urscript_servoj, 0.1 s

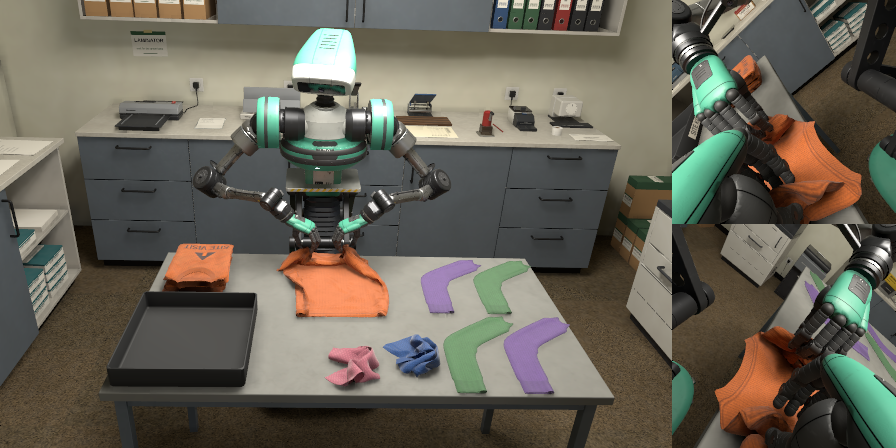R joints 12 46 -36 126 69 -67 -41, 301 -64 59, 0 9 -100, 4 100 9, 19, tips 15 29 125, 21 63 125, 4 63 125, -12 64 122, -27 66 109. L joints 11 46 -33 125 73 -69 -48, 298 72 60, 0 -10 -100, 4 99 -10, 19, tips 15 -30 125, 21 -63 125, 4 -63 125, -13 -64 122, -28 -66 109. Torso joints 317. Base. Camera 2068 -86 1012, -90 6 -44, 5 100 3
servoj([0.2110, 0.8103, -0.6205, 2.2010, 1.2123, -1.1638, -0.7217]) # right
rq_move(204) # right
set_thumb([0.015, 0.029, 0.125]) # right
set_index([0.021, 0.063, 0.125]) # right
set_middle([0.004, 0.063, 0.125]) # right
set_ring([-0.012, 0.064, 0.122]) # right
set_little([-0.027, 0.066, 0.109]) # right
servoj([0.1907, 0.8038, -0.5768, 2.1846, 1.2771, -1.2125, -0.8370]) # left
rq_move(205) # left
set_thumb([0.015, -0.030, 0.125]) # left
set_index([0.021, -0.063, 0.125]) # left
set_middle([0.004, -0.063, 0.125]) # left
set_ring([-0.013, -0.064, 0.122]) # left
set_little([-0.028, -0.066, 0.109]) # left
set_torso([0.317])
set_base([0.000, 0.000, 0.0000])

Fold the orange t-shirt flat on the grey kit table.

servoj([0.2092, 0.8241, -0.6072, 2.2109, 1.2273, -1.1672, -0.7219]) # right
rq_move(191) # right
set_thumb([0.015, 0.027, 0.124]) # right
set_index([0.021, 0.068, 0.125]) # right
set_middle([0.004, 0.068, 0.125]) # right
set_ring([-0.012, 0.068, 0.122]) # right
set_little([-0.027, 0.070, 0.109]) # right
servoj([0.1900, 0.8172, -0.5634, 2.1938, 1.2922, -1.2173, -0.8366]) # left
rq_move(191) # left
set_thumb([0.015, -0.026, 0.125]) # left
set_index([0.021, -0.067, 0.125]) # left
set_middle([0.004, -0.068, 0.125]) # left
set_ring([-0.013, -0.068, 0.122]) # left
set_little([-0.028, -0.070, 0.109]) # left
